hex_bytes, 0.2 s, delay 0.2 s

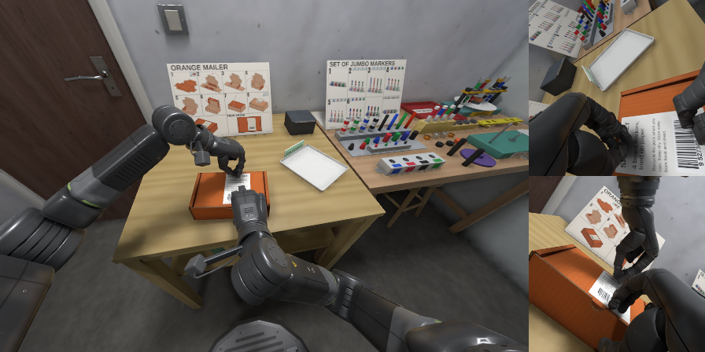R -49 405 269, -11 85 51, -18 -52 84, 38, tips 15 19 124, 23 70 125, 6 74 126, -10 41 66, -22 39 59. L -78 383 386, 4 100 5, -85 6 -53, 0, tips 15 -44 121, 26 -52 126, 4 -53 125, -10 -43 55, -23 -42 50. Base. Head -12 36. Camera 1267, 2 71 70, 100 -3 0

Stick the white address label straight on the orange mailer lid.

78E8E6696800800800AAE80080080080C84980C7FD84981380080080080080080073597C7388008008009F78008008007EF7F97F280E7F1801800800800800800800800800800800800
